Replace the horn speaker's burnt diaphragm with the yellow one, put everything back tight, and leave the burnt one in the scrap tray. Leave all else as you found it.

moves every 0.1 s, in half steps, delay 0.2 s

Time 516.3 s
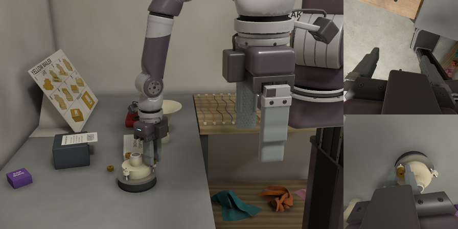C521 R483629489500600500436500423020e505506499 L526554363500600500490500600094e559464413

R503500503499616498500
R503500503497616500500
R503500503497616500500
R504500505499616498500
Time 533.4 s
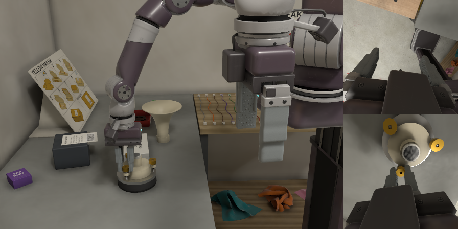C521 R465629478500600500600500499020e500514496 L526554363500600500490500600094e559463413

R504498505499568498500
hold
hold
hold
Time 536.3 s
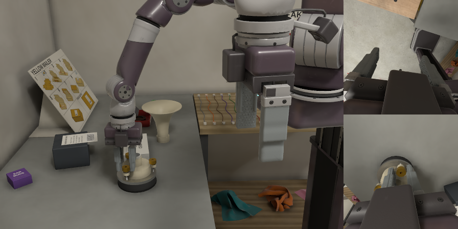C521 R465629478500600500400500494028e500513496 L526554363500600500490500600094e559463413

R501498502501384502500
R503498503501384502500
R503498503501384502500
R501498502500384500500
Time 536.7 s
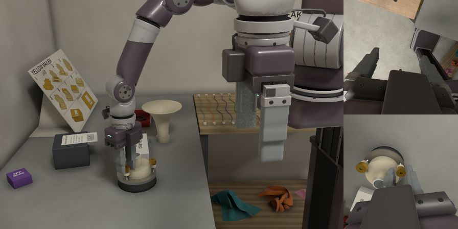C521 R465629478500600500434500425028e500513496 L526554363500600500490500600094e559463413

R501498502500400500487
R501498502500482500500
R501498502500570500500
R501498502500610500500
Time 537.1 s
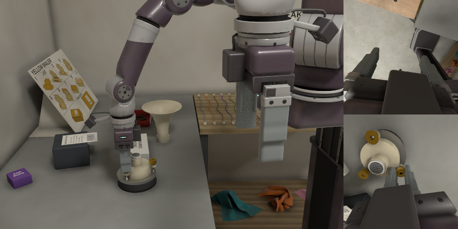C521 R465629478500600500513500401020e500514496 L526554363500600500490500600094e559463413

R503498503500618500494
R503498503497618500500
R503498503497618500500
R503498503499618498500
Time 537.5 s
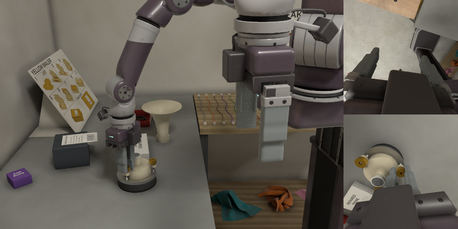C521 R465629478500600500446500416020e500514496 L526554363500600500490500600094e559463413

R503498503499616498500
R503498503499616498500
R503498503499616498500
R503498503499616498500
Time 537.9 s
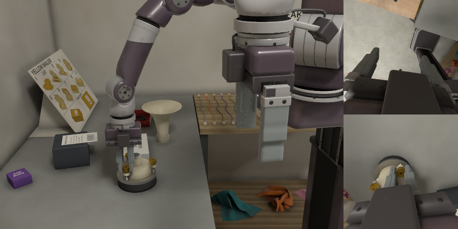C521 R465629478500600500400500501020e500514496 L526554363500600500490500600094e559463413

R503498503499618498500
R504498505499618498500
R504498505499616498500
R504498502499616498500
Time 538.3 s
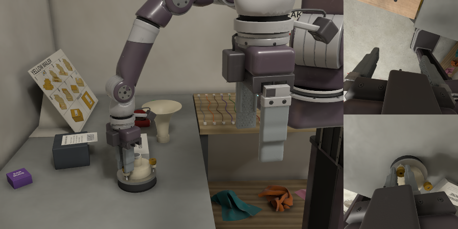C521 R465629478500600500439500579020e500514496 L526554363500600500490500600094e559463413

R504498502497616500500
R504498502497616500500
R504498502497618500500
R504498502497618500500
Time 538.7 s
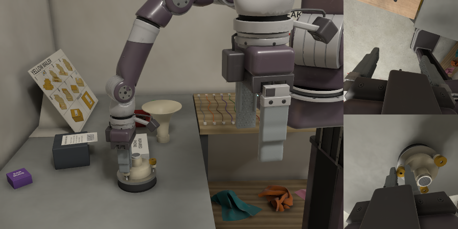C521 R465629478499600500523500597020e500514496 L526554363500600500490500600094e559463413

R504498502497616500500
R504498502497616500500
R504498502497616500500
R504498502497616500500
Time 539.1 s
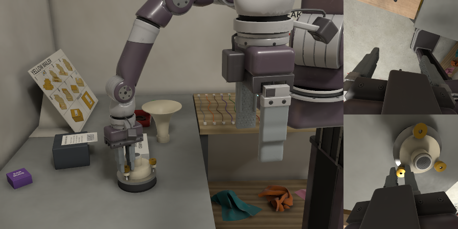C521 R465629478499600501585500553020e500514496 L526554363500600500490500600094e559463413

R504498502497616500500
R504498502497618500500
R501498502497610500500
R501498502499566498500
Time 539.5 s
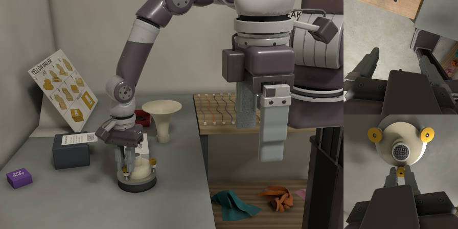C521 R465629478500600500594500467020e500514496 L526554363500600500490500600094e559463413

R501498502499522498500
hold
hold
R501498502500450500510
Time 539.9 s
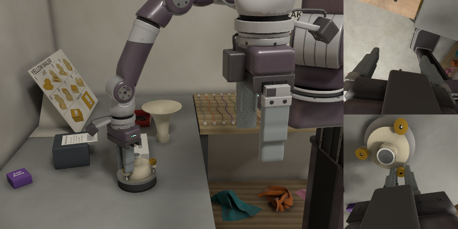C521 R465629478500600500565500424020e500514496 L526554363500600500490500600094e559463413

R501498502501400502508
R501498502501384502500
R504498502500384500500
R503498503500384500500
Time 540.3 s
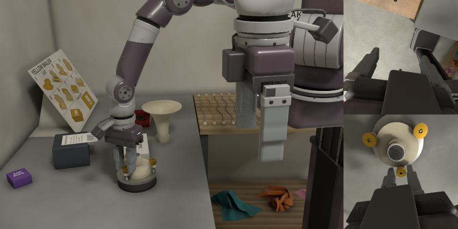C521 R465629478499600500593501463028e500514496 L526554363500600500490500600094e559463413

R501498502500384500500
R501498502501384502500
R501498502501382502500
R501498502500382500500
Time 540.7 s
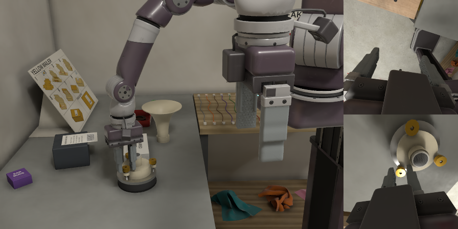C521 R465629478500600500592500539028e500514496 L526554363500600500490500600094e559463413

R503500503500384500500
R503500503501384502500
R501498502501384502500
R501498502503382500500
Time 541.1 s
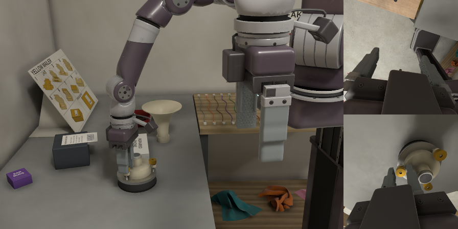C521 R465629478500600499516501599028e500514496 L526554363500600500490500600094e559463413

R501498502501382502500
R501498502501384502500
R503498503501384502500
R501498502501384502500
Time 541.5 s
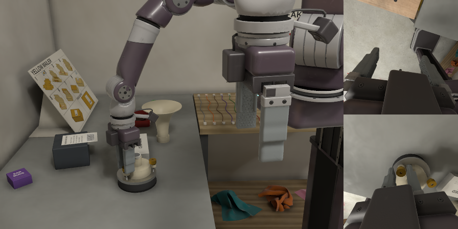C521 R465629478500600500433500574028e500514496 L526554363500600500490500600094e559463413

R501498502501384502500
R501498502501384502500
R503498503501384502500
R503498503503382500500
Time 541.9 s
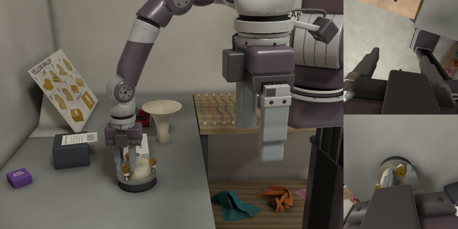C521 R465629478500600500400500494028e500514496 L526554363500600500490500600094e559463413

R501498502503382500500
R501498502500384500500
R501498502500384500500
R501498502501384502500
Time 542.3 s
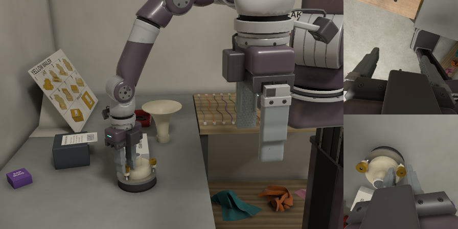C521 R465629478500600500443500418028e500514496 L526554363500600500490500600094e559463413

R501498502501400502487
R503498503500482500500
R503498503497572500500
R501500502497610500500
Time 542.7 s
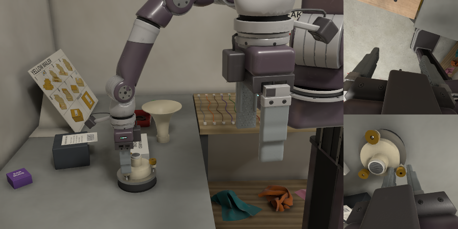C521 R465629478500600500512501401028e500514496 L526554363500600500490500600094e559463413

R501500502499616498500
R501498502500616500500
R501498502500616500500
R504498502499616498500
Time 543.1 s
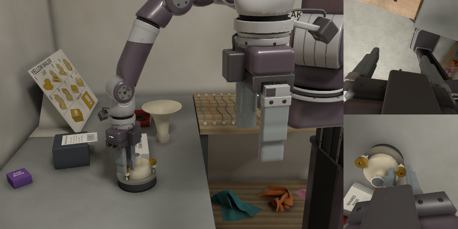C521 R465629478500600500437500423020e500514496 L526554363500600500490500600094e559463413

R504498502497618500500
R503498503497618500494
R503498503499616498500
R504498502499616498500
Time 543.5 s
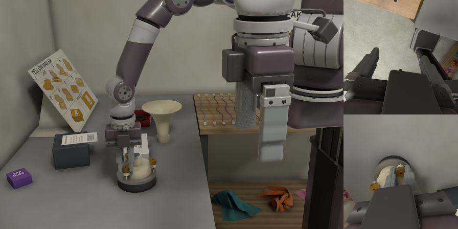C521 R465629478500600500400500501020e500514496 L526554363500600500490500600094e559463413

R504498502499616498500
R504498502499618498500
R504498502497618500500
R504498502497616500500
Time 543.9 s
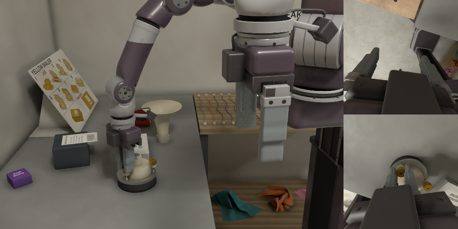C521 R465629478499600500430499571020e500514496 L526554363500600500490500600094e559463413

R504498502496616498500
R504498502496616498500
R504498502499616498500
R504498502499618498500
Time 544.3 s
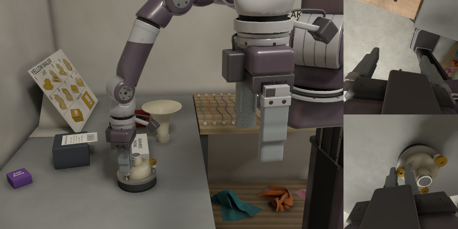C521 R465629478499600500523500597020e500514496 L526554363500600500490500600094e559463413

R504498502497618500500
R504498502497616500500
R504498502497616500500
R504498502497616500500
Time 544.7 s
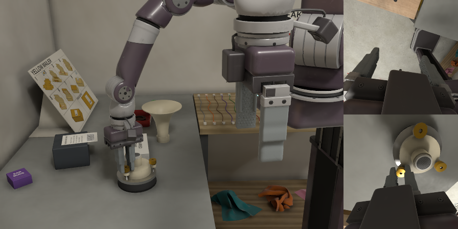C521 R465630478500600501590500543020e500514496 L526554363500600500490500600094e559463413

R504498502497616500500
R504498502497618500500
R504498502497610500500
R504498502499568498500
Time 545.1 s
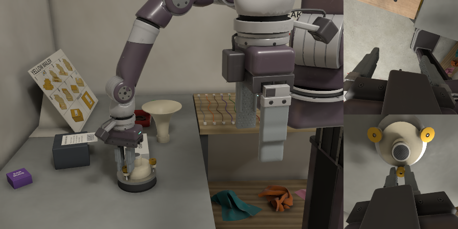C521 R465630478500600500590500457020e500514496 L526554363500600500490500600094e559463413

hold
hold
R504498502500500500500
hold
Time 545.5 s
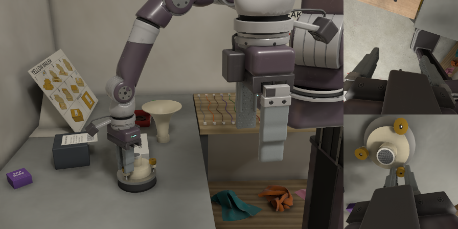C521 R465630478500600500565500424020e500514496 L526554363500600500490500600094e559463413

hold
R504498502500450500510
R504498502500400500508
R501496502501382502500
R500498503501382502500
R501498502500384500500
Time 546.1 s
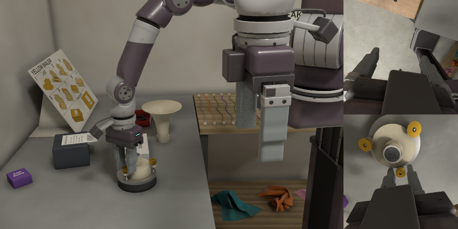C521 R465630478500600500588500452029e500514496 L526554363500600500490500600094e559463413

R501498502500384500500
R501498502501384502500
R503498503501384502500
R503498503500382500500
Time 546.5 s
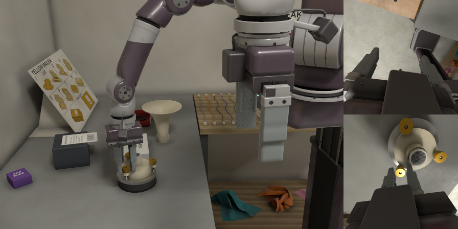C521 R465629478500600500592500539028e500514496 L526554363500600500490500600094e559463413

R501498502502382499500
R501500502501384502500
R501498502501384502500
R503498503501384502500
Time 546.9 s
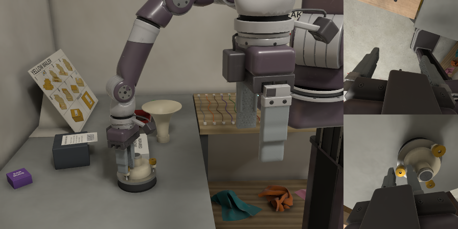C521 R465629478500600500526500596028e500514496 L526554363500600500490500600094e559463413

R501498502501384502500
R501498502501384502500
R501498502500382500500
R503498503502384499500
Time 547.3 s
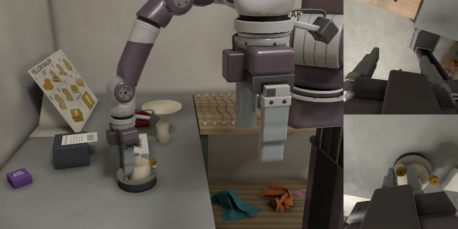C521 R465629478500600500451500587028e500514496 L526554363500600500490500600094e559463413

R503498503501384502500
R501498502501384502500
R501498502501384502500
R501500502501382502500
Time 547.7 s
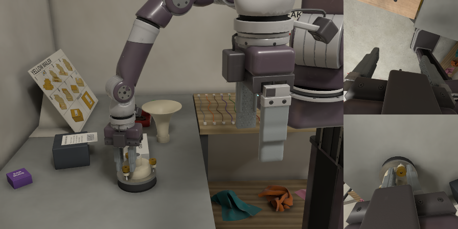C521 R465629478500600500400500505028e500514496 L526554363500600500490500600094e559463413

R503500503501384502500
R503498503500384500500
R501496502500382500500
R501498502501384502500
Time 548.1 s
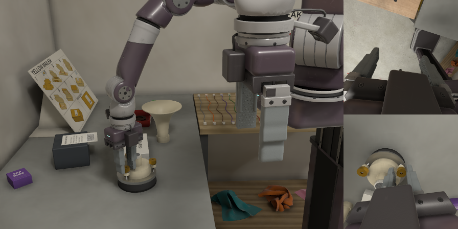C521 R465630478500600500434500425028e500514496 L526554363500600500490500600094e559463413

R501498502501400502487
R501498502498482501500
R501498502497570500500
R503498503499610498500
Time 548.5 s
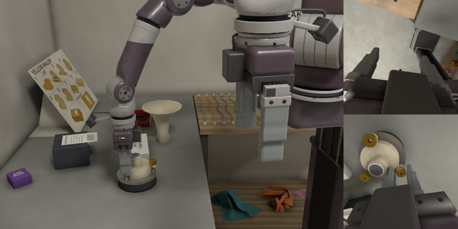C521 R465629478500600501512501401022e500514496 L526554363500600500490500600094e559463413

R503498503499616498500
R503498503499616498494
R503498503500616500500
R503498503500616500500
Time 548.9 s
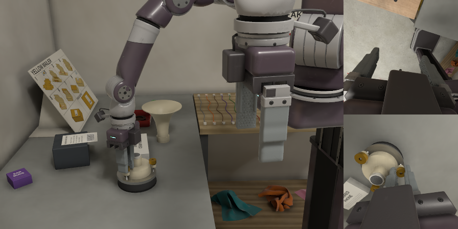C521 R465629478500600500447500415020e500514496 L526554363500600500490500600094e559463413

R503498503499616498500
R504498505497616500500
R504498505497616500500
R504498505499616498500
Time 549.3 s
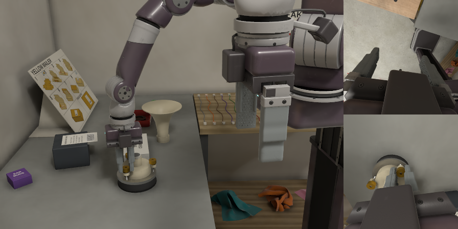C521 R465629478500600500403500477020e500514496 L526554363500600500490500600094e559463413

R504498505499616498500
R505498503499616498500
R505498503497616497500
R505498503497614497500
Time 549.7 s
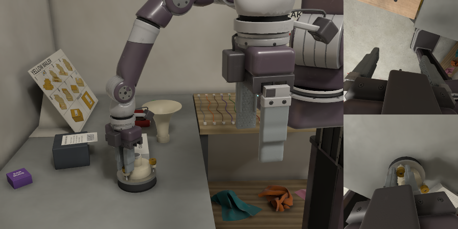C521 R465629478499600500421499561020e500514496 L526554363500600500490500600094e559463413

R505498503499616498500
R505498503499616498500
R505498503497616497500
R507498502496616498500
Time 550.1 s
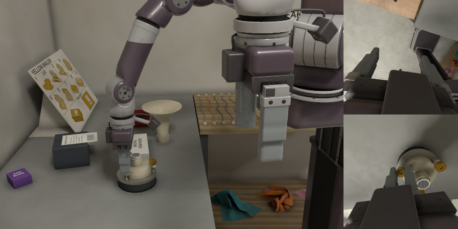C521 R465629478499600500509500600020e500514496 L526554363500600500490500600094e559463413

R506498501497616500500
R506498501499614498500
R504498502499616498500
R504498502499616498500
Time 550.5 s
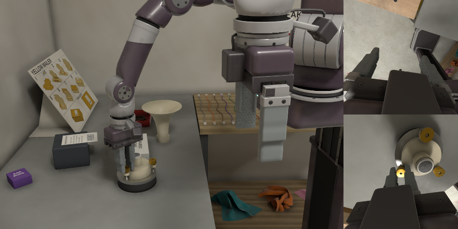C521 R465629478500600500583500556020e500514496 L526554363500600500490500600094e559463413

R504498502497616500500
R504498502497616500500
R503498500499606498500
R503498500499566498500
